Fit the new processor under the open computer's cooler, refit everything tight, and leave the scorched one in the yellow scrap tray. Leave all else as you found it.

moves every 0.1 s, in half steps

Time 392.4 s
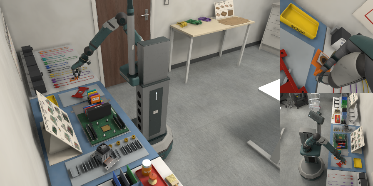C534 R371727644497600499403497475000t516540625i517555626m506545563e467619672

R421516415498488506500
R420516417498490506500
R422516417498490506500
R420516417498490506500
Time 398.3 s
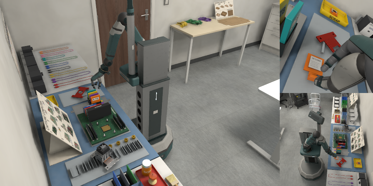C534 R412748634503599486402499478005t515532625i516561626m506544574e472617667

R500500500
R498504499t500496500i499503500
R493522495
R490542492500498500500
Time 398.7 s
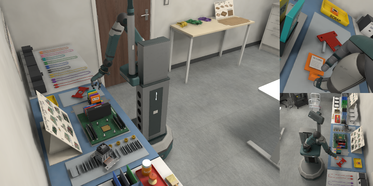C534 R412750634503599486402499478009t515530625i515563626m506544574e471618666

R492548493i500502500
R497538497
R502520501500500500500
hold
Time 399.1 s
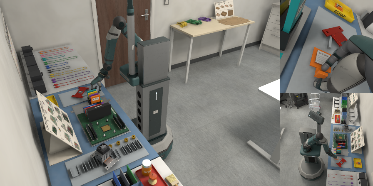C534 R411757633503599486403500477011t515529625i515564626m506544574e463623662

hold
Rt500506500i500495500
hold
R500498500t500506500i500494500
Rt500506500i501494500
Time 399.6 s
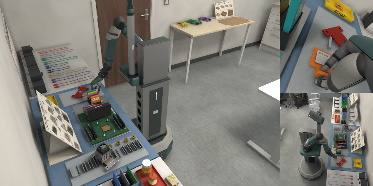C534 R411757633503599486403500477003t515534625i515560626m506544574e463623663

Rt500505500i501494500
Rt500505500i501494500
Rt500501499
Rt501505498i501495498m500500499
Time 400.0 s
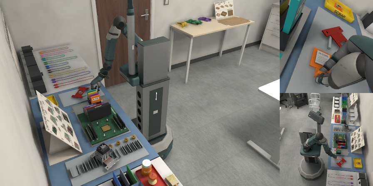C534 R411757633503599486403500477000t515537625i516556627m506544574e464623663

Rt501509496i501491496m500500497
Rt501510497
Rt501510497m500500497
Rm500500497
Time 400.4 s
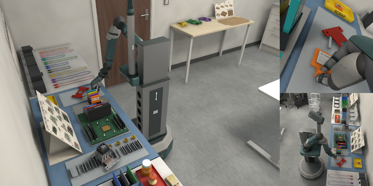C534 R411757633503599486403500477000t515539624i516555626m507544571e464623663

Rm500500497
R500498500
R500488500t500508498m500500497
R500472500
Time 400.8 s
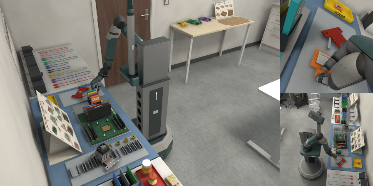C534 R410756633503599486403500477000t515539624i516555626m507544568e464622663

R500446500
R499422504m500500497
R489406517501506498500
R477402534500514496500
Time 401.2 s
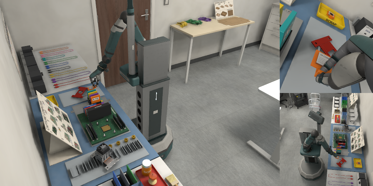C534 R409740635503599486402501480000t515539624i516555626m507544565e477615669

R461410552498522495500i502491497m500501498
R453426563496526494500
R455442562498524495500
R464456551498520495500
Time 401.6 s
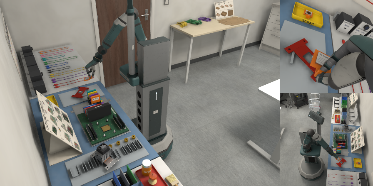C534 R401725646505598483400504496000t515539624i517555626m507545563e487610676

R480474531
hold
R498500506
hold
